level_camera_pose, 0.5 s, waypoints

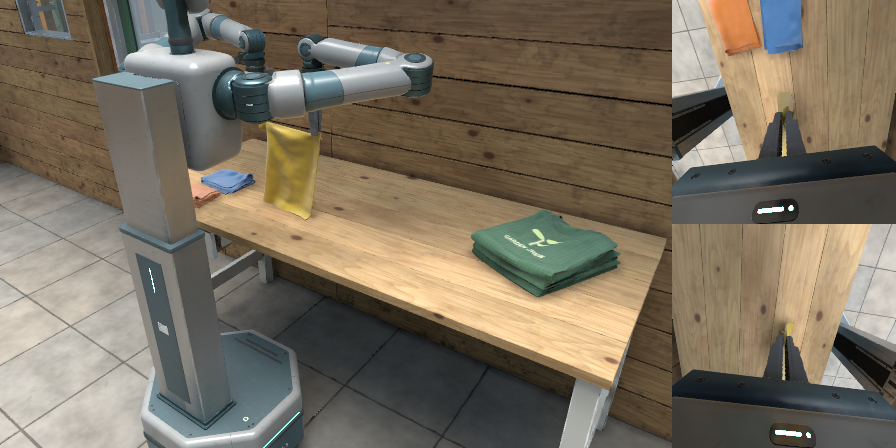R -80 536 1640, 0 100 0, -59 0 -81, 5. L -277 536 1784, 0 100 0, 59 0 81, 7. Base. Camera 1648, -1 47 88, 100 3 0
R480634660500600500441500419005 L431634696500600500559500581007 B500500500

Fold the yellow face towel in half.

R495641666500600500441500419007 L445640702500600500559500581007
